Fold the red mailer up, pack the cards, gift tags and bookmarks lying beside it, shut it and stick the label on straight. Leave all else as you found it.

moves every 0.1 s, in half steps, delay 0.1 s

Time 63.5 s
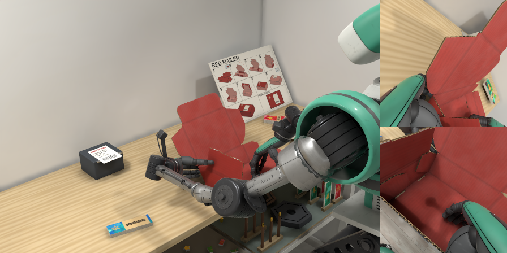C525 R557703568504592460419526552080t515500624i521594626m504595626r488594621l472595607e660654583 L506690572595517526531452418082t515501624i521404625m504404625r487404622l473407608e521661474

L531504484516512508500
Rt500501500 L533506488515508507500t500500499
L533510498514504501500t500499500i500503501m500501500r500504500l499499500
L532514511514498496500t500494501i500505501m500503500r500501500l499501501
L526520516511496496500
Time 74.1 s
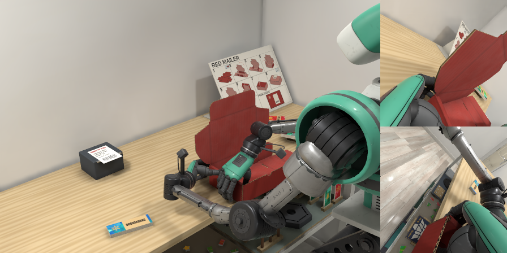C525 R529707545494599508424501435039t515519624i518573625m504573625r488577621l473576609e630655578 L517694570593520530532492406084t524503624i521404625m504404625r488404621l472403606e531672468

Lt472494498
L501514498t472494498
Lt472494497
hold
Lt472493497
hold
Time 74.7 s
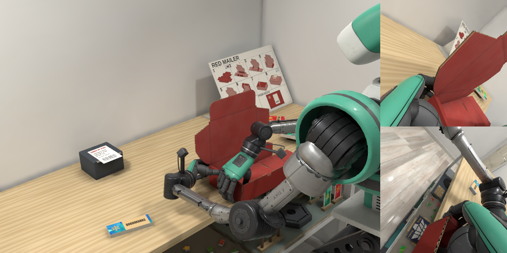C525 R529707545494599508424501435040t515519624i521574625m504574625r488575622l472577609e630655578 L517694570593520530532491406084t521503624i521404625m504404625r488404621l472403606e531672468

Lt471493497
Lt471493496
Lt471493496
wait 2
R496500502
hold
R497502503
R497502503
hold
Rt500503500i500499500m500498500r500497500l500498500 L501518498
Rt500505500i500496500m500496500r500494500l500495500 L503508503499506502500
Rt500505500m500496500l500495500 L505498509492512501500
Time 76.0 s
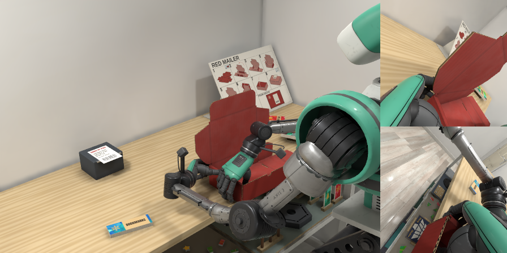C525 R528707546494599508424501435038t515520624i521574625m504573625r488573622l472576609e629655578 L517694570593520530532490406084t519502624i521404625m504404625r488404621l472403606e531672468

Rt500504500i500496500m500496500r500494500l500495500 L505488512487516500500
Rt500504500i500496500m500496500r500494500l500495500 L504486514488514498500t479493497
Rt500504500m500496500r500494500l500495500 L501490508493510499500t485493498
Rt500504500i500496500m500496500r500494500l500495500 Lt493494499
Rt500504500i500497500m500496500r500494500l500495500 Lt498496500
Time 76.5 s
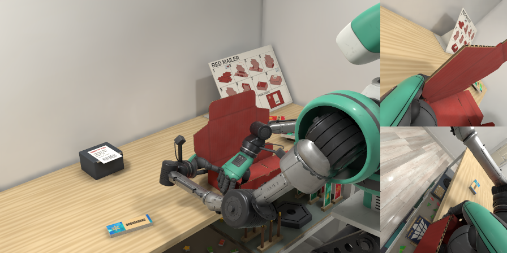C525 R528707546494599508424501435025t515527624i521567625m504567625r488564622l472568609e629655578 L518690572596521517522480404080t498499622i521404625m504404625r488404621l472403606e527667473

Rt500504500i500496500m500496500r500494500l500495500 Lt501497501
Rt500504500i500496500m500496500r500499499l500495500 Lt503499501
Rt500504500m500496500l500495500 Lt505500501
Rt500504500i500496500m500495500l500495500 Lt506501501
Rt500504500i500496500m500495500l500495500 Lt507502501
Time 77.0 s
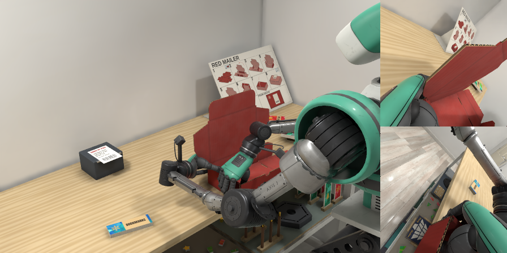C525 R528707546494599508424501435014t515533624i521562625m504561625r488560621l472560609e629655578 L518690572596521517521480404079t503498624i521404625m504404625r488404621l472403606e527667474

Rt500504500i500496500m500495500l500495500 Lt509503501
Rt500504500i500496500m500501500l500495500 Lt508503500
Rt500499500i500496500m500501500 L500500500500498500500
R503500500t501512496i500495498m500496498l501500500 L500500500500496500500
Rt503526489i500488495m501491497r500498499 L500500497500496500500
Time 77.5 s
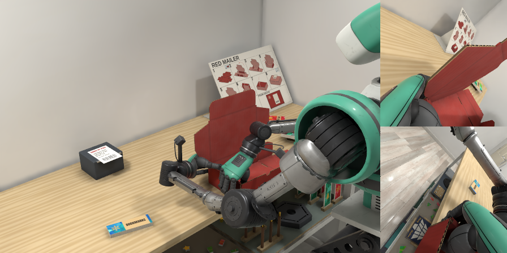C525 R528707546494599508424501435009t515535625i521558626m504559625r488560621l472554610e629655578 L518690572596521518522481404082t514501624i521404625m504404625r488404621l472403606e527667473

R504500498t505537481i499483492m501489495r500496499 L498498496500496500500
R504500498t504534482l500499499 L498498496500494500500
R504500498i499482492m500489495l500497499 L498500496500494500500
R503500500i499481492r500498500 L500500497500496500500
R503500500 L500498497500496500500
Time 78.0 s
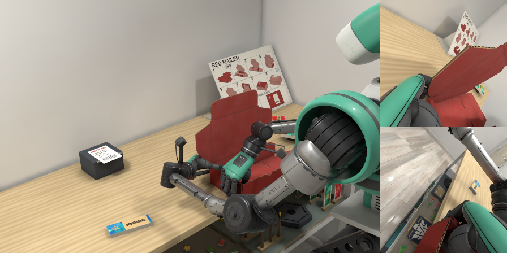C525 R529707546494599508424501435003t516539623i522558625m504557625r488557620l472554609e630655578 L518690572595521522526481406083t514502624i521404625m504404625r488404621l472403606e528669470

R503500500
Ri502480491r501498499
hold
hold
R500500500500498500500
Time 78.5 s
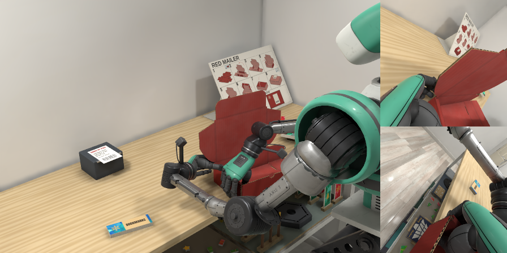C525 R529707546494599508424501435003t517539623i521558625m503556625r488555620l473552609e631655578 L518690571595521524528480406083t514502624i521404625m504404625r488404621l472403606e528670469

hold
R503500500500494500500t501532483l500501500 L502500501
R506498499500490500500 L503500503
R507498501500486500500 L503500503
R507500501500486500500 L503500503
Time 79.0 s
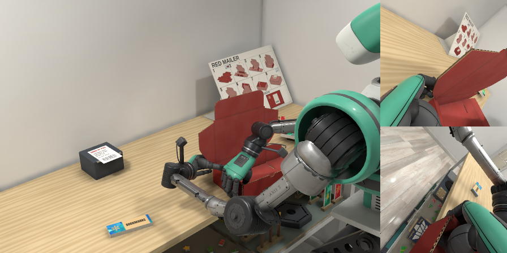C525 R530707546493599507428500431003t517539623i521558625m503556625r488555620l473553609e631655578 L518690572595521524528480406083t514502624i521404625m504404625r488404621l472403606e528670469

R507500501500486500500 L505500504
R507500501500486500500 L505500504
R507498501500484500500t500531484 L503500503
R507498501501486498500 L503500503
R504500501501490498500
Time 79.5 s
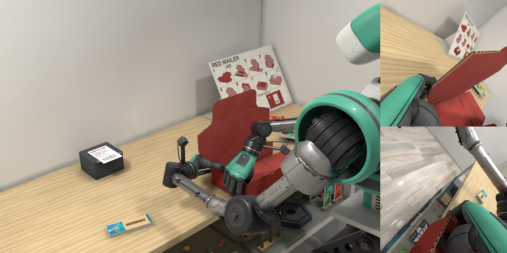C525 R532707546492599506438500422003t517539623i522558625m503556625r488555620l473553609e631655579 L519690573595521524528480406083t514502624i521404625m504404625r488404621l472403606e529670470

R500500500500496500500
hold
hold
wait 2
R501498498t499531484m501489495
R503498497
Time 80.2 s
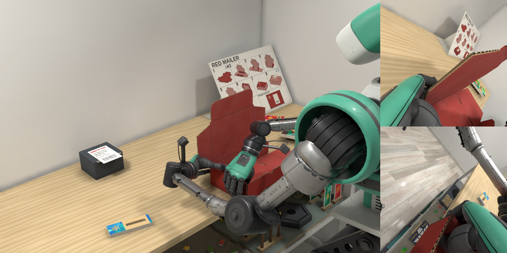C525 R532707546492599506440500420003t517539623i522558625m503556625r488555620l473553609e630654579 L519690573595521524528480406083t514502624i521404625m504404625r488404621l472403606e529670470

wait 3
Rt499518492i499488495m501494497
Rt500502500i500499500m500499500
Rt500499500i500501500m500501500r500501500l500501500
Rt500499500i500502500m500502500r500502500l500502500
Rt500499499i500502499m500502499r500503500l500503500
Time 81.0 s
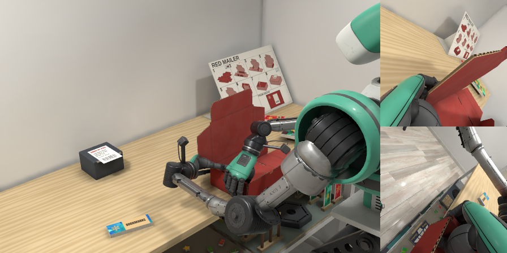C525 R532707546492599506440500420007t517537624i522560626m503557626r488555620l473554609e631654579 L519690573595521524528480406083t514502624i521404625m504404625r488404621l472403606e529670470

Rt500498500i500502500m500503500r500504500l500503500
Rt499492500i500508500m500508500r500509501l500511500
Rt498485500i500512500m500513500r500511501l500515501
Rt499483500i500515500m501514500r500515502l499516501
Rt499488500i500509500m501511500r499512501l500513500
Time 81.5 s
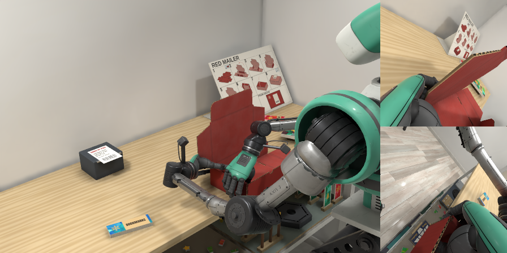C525 R532707546492599506440500420028t516526624i521570625m503568625r488566621l472567609e631654579 L519691573595521524528480406083t514502624i521404625m504404625r488404621l472403606e529670470

Rl500509500
Rr499504500
Rm500501500
hold
R502482501
R500448500
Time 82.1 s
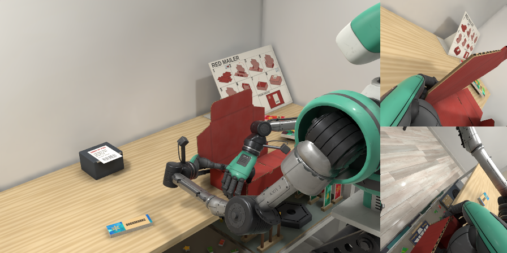C525 R532707546492599506440500420044t515517624i522576625m504576625r487577622l472579610e631654579 L519691573595521524528480406083t514502624i521404625m504404625r488404621l472403606e529670470

R500420500e495468522 L500498500502498501500
R501410498 L497498500502496501500
R506410502497506503500t500495500i499505500m500505500r500505500l500505500 L488498495500494500500
R517410511492518509500t500492500i499508500m500508500r500508500l501505500 L473494485496494499500
R529424519487528515500l501505500 L456492471494494501500
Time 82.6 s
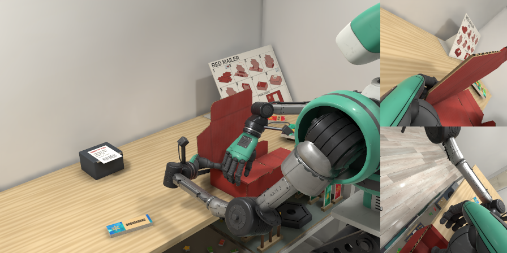C525 R533688546491599506439499421046t515516624i521577625m504577625r487578622l472580610e631648584 L518690573594521526530481407083t514502624i521404625m504404625r488404621l472403606e529670469

R536456525486532517500i500504500l500504500 L436488458493494502500e469482474
R540484530487534515500 L427488444493494505500e467480465
R541498532489534517500 L424490435496492507500
R543502533489534517500 L442494429500494513500t501494500i500505500m500506500r500506500l500504502
R544504534489534517500 L469492428502500517500
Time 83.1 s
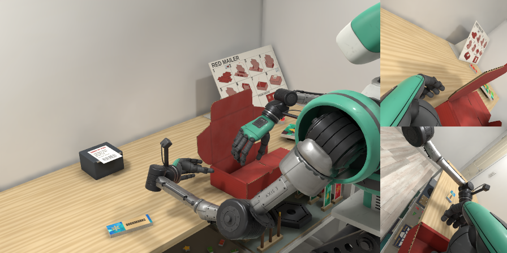C525 R541678552478597500420482442060t515509624i521584625m504584625r487585622l472587610e650649587 L502688561592525531537477410083t514502624i521404625m504404625r488404621l472403606e523667461

R547506537492534516500 L502490426503508521500i500505500m500506500
R551508539492534516500 L527486424504514524500t500497500i500501500m500501500l500502501
R552508541492534516500 L537484437504518524500t500488500i500506500m500503500r500505500l500506501
R554508545492534519500 L531482469505520525500t500495500i500504500m500504500l500502501
R557508547492534519500 L524480496507524526500i500505500m500505500r500504500l500504500
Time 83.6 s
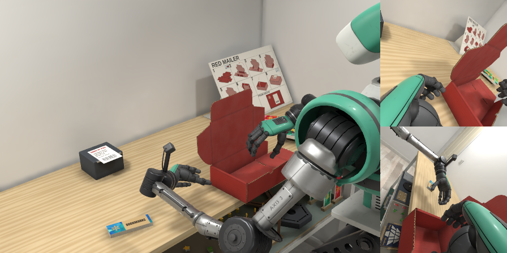C525 R553679563463593500411465472060t515509624i521584625m504584625r487585622l472587610e674649584 L502686542587542526534486407068t515493624i521410625m504410625r488411621l473409609e523668444

R560508553492534516500 L522480508508526528500t500493500i500504500
R565506554490534515500 L523478506508524528500t501481498i500510500m500505500l500503500
R569504555490534512500 L526478506510524526500t500502500i500501500m500501500l500503500
R571506549490532510500 L526476506510524526500
R567510545488532508500 L526478506508522525500l499496498
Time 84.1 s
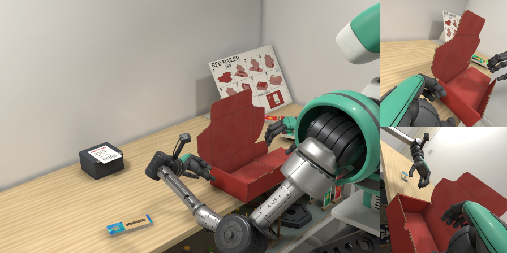C525 R568680576451587506413450503060t515509624i521584625m504584625r487585622l472587610e697641576 L508682542578561512516499401045t516478624i521420625m504417625r488415621l473417611e521666444

R561516540488530505500 L526480509506520524500
R557524537486532501500e541504448 L529478511506520524500
R554534532483534499500 L536478517508522525500l499495498
R545546524481536492500 L542478524510524526500
R533552517482532487500 L549482535511524527500
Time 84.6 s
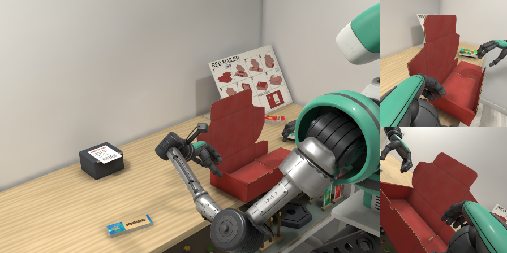C525 R584685586449586509420449533060t515509624i521584625m504584625r487585622l472587610e710639563 L515677544564577503495507400060t515491624i521416625m504416625r488415621l473417611e519664447

R518536510488520490500 L554486547511522527500
R506516505 L560490560511522527500
R500502503 L563500568511520527500
L563512571511520527500
L553528562513518529500
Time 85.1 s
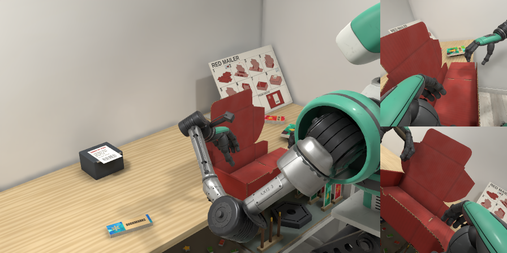C525 R588692589456589508424458549060t515509624i521584625m504584625r487585622l472587610e710644558 L529675557543591499472512405060t515491624i521416625m504416625r488415621l474417611e518663459

L540540549514518530500
L527546533514520530500
L518544522513520529500
L512540517513520529500
L510536513513520529500
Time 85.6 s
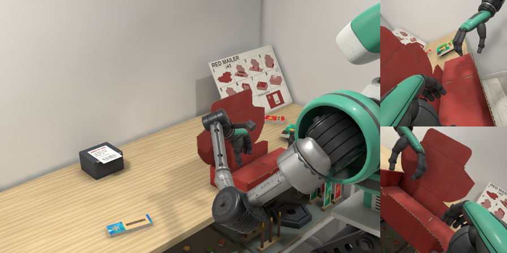C525 R588692589456590508423458549060t515509624i521584625m504584625r487585622l472587610e710644558 L538684570517598504453512413060t515491624i521416625m504416625r488415621l474417611e521664468

L510534510513520529500
L509538508511520527500
L508562506511518527500
L506582505511516525500
L504570501507510516500
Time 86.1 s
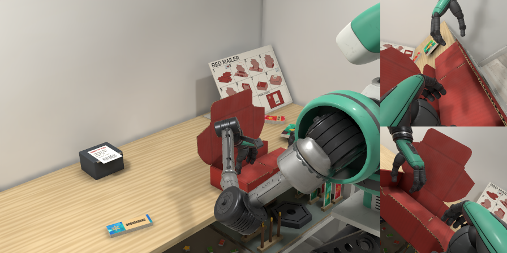C525 R588692589456590508423458549060t515509624i521584625m504584625r487585622l472587610e710644558 L539696573493599513436506424060t515491624i521416625m504416625r488415621l474417611e522665468

L501542498
L500526500
L500524500
L498520499
hold
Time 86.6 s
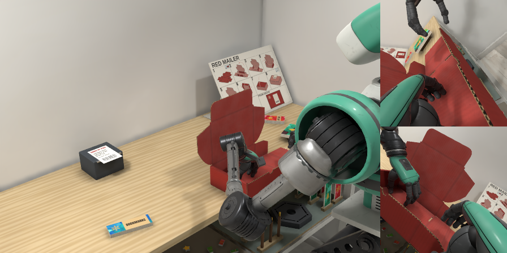C525 R589692589456590508423458549060t515509624i521584625m504584625r487585622l472587610e710644558 L540706574486598517432503427062t515493624i521416625m504416625r488415621l474417611e525668466

Lt501497500
Lt501497501
Li501499500
Lt502496501
R497500503
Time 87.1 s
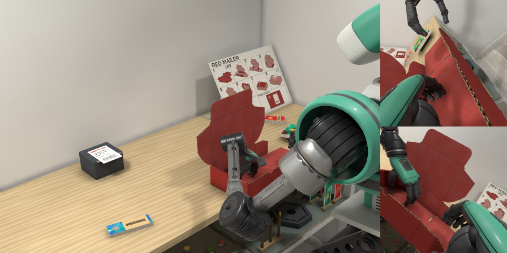C525 R589692589456589508423458549060t515509624i521584625m504584625r487585622l472587610e710644558 L540706574486598517432503426061t514492624i521416625m504416625r488415621l474417611e525668467

R496500505 L496520499500502497500
hold
R497502503
Lt501496500
hold
R488502511
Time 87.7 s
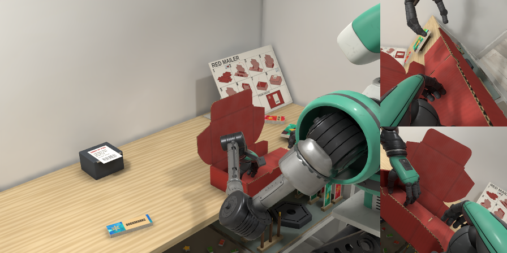C525 R589692589456589508423458549060t515509624i521584625m504584625r487585622l472587610e710644558 L539706574486598517432502427061t515492624i521415625m504416625r488415621l473417611e524667467

R471506525 Lt502495501
R458506538498500499500 Li501501501
R454502540
R452498536498502496500
R447498523497502495500 Lt501497500i501500500l499495498
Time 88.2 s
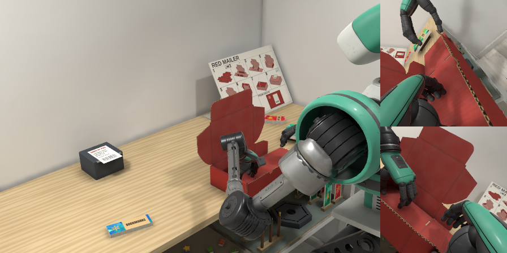C525 R581693595457590508423459549061t515508624i521584625m504584625r487585622l472587610e703648564 L539706574486598517432503427061t515492625i521416626m504416625r488415621l473417611e524667467

R441498511497500495500t500502501 Lt500494499i500502499m500501500l499497498
R442500498497500495500 Lt500489499i500505499m500503500
R446500487495500493500 Lt501486499i500507500m500504500
R449502476495502493500t501503500 Lt501488500i500506500m500502500
R454504467494500492500 Lt501491500i500504500
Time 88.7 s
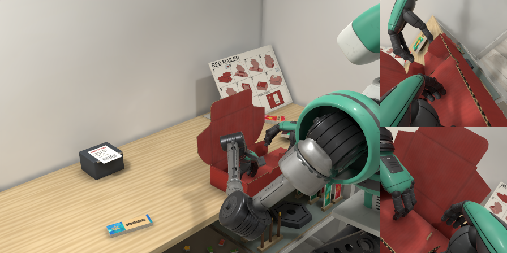C525 R568693596462592505421465550061t514508625i521584625m504584625r487585622l472587610e689657569 L539706574486598517432503427059t515492624i521416625m504418625r488415621l473417611e524667467

R462506458490500490500 Lt501495500i500503500m500498500
R471508453488500483500 L498520499t501497500i500501500
R481510451484502476500t502501500 Lt501498500
R492498472 Lt501498500i501500500m500499500
R500472513505500507500 Lt501499500
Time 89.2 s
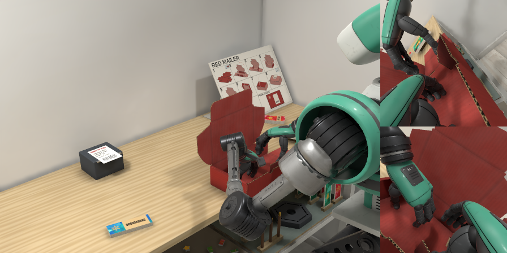C525 R560694584475597497418480553058t514511624i521584625m504584625r487585622l472587610e677665569 L540706574486598517432503427057t514490624i520418625m504417625r488415621l473417611e524668467

R518454541513498521500 Li500499500
R545448543512498520500t501499500e572450510
R551460539501496508500t500498500e565438522 Lt501500501
R536480541485494493500e529442534
R519494547474492481500t499499500e497454541
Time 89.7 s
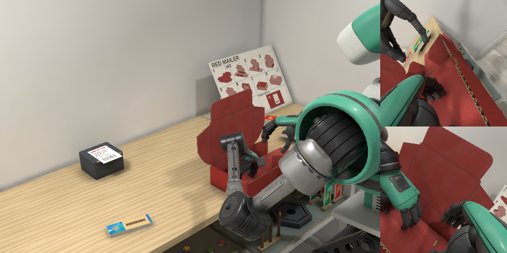C525 R567685590466594501419470551059t516510625i521584625m504584625r487585622l472587610e687656572 L540707574486598517432503427058t513490624i520418625m504417625r488415621l473417611e524668467

R514500548469492477500
R516500547469492477500 Lm500499500
R517500545469492477500
R517500545471490479500
R517502545471490479500
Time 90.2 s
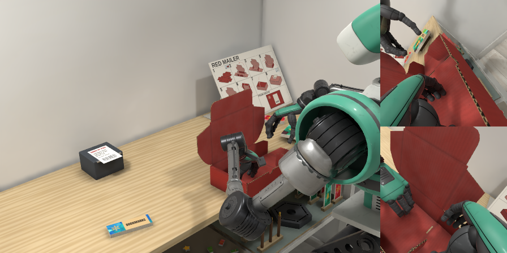C525 R572684601484596475413498549060t515510625i521584625m504584625r487585622l472587610e683648581 L540706574486598517432503427058t513490624i520418625m504416625r488415621l473417611e524668467

R515502544471490479500
R515502544471492479500
R513506550473492480500
R508514559478494482500
R501524571486496489500
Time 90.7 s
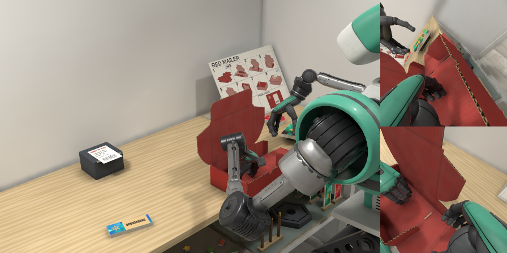C525 R578684612505587451411526538060t515510625i521584625m504584625r487585622l472587610e670647586 L540706574486598517432503427058t513490624i520418625m504416625r488415621l473417611e524668467

R494536586
R482538568
R468532526
R460526492503500500500
R458524478
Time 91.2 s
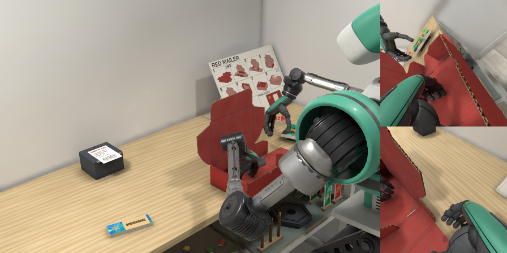C525 R575691626510583445412533534060t515510625i521584625m504584625r487585622l472587610e653646589 L540706574486598517432503427058t514490624i520418625m504416625r488415621l473417611e524668467

R472518471
R495508462503502500500
R510502466
hold
hold
